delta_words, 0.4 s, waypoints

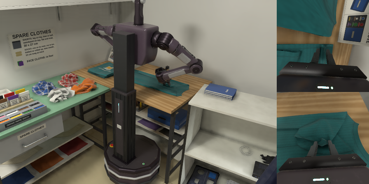R 272 815 1875, 39 74 54, 81 0 -59, 36. L -73 815 2247, 17 79 59, 47 -59 66, 22. Base. Camera 1661, 1 43 90, 100 -2 0

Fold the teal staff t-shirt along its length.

R left 1 up 21 away 12 tipnear 8 cw 2 tipleft 6 open 3 L left 2 up 18 near 8 tipnear 6 tipleft 5 open 8 B500500500
